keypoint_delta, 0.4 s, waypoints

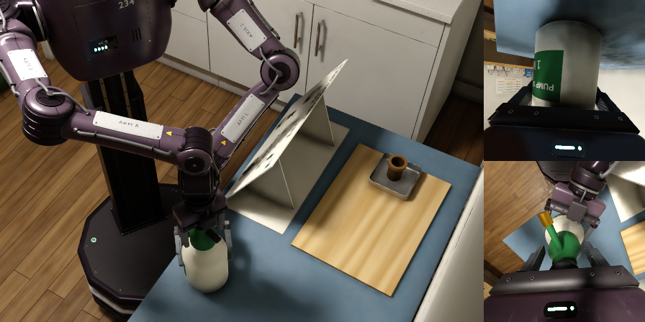R -98 1292 811, 0 100 0, 85 0 53, 78. L -97 1397 805, 12 34 -93, 99 0 13, 106. Base. Camera 1487, -1 79 62, 100 1 0

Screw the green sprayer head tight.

R501470499531499470469499532 L500500500490499499509500501 B500500500
